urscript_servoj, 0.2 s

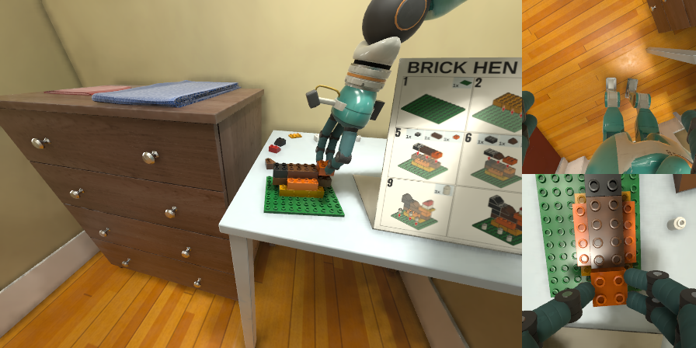R joints 85 113 -105 136 -104 47 -85, 296 -397 80, 16 5 -99, 64 -77 6, 25, tips 0 -21 144, 12 21 146, -12 21 146. L joints 109 60 -49 114 -62 111 -4, 349 132 388, 0 0 -100, 0 -100 0, 126, tips 0 75 145, 12 -74 147, -12 -74 147. Torso joints 466. Base. Head -46 32. Camera 170 -64 256, 59 -61 -53, -72 -70 0
servoj([1.4881, 1.9785, -1.8255, 2.3760, -1.8154, 0.8171, -1.4899]) # right
rq_move(205) # right
set_thumb([0.000, -0.021, 0.144]) # right
set_index([0.012, 0.021, 0.146]) # right
set_middle([-0.012, 0.021, 0.146]) # right
servoj([1.8942, 1.0528, -0.8575, 1.9824, -1.0744, 1.9450, -0.0675]) # left
rq_move(0) # left
set_thumb([0.000, 0.075, 0.145]) # left
set_index([0.012, -0.074, 0.147]) # left
set_middle([-0.012, -0.074, 0.147]) # left
set_torso([0.466])
set_base([0.000, 0.000, 0.0000])
set_head([-0.7994, 0.5608])

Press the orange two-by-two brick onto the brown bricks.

servoj([1.4744, 1.9616, -1.8330, 2.3695, -1.8405, 0.8018, -1.4698]) # right
rq_move(234) # right
set_thumb([0.000, 0.007, 0.131]) # right
set_index([0.012, -0.003, 0.136]) # right
set_middle([-0.012, -0.004, 0.136]) # right
set_head([-0.7972, 0.5610])
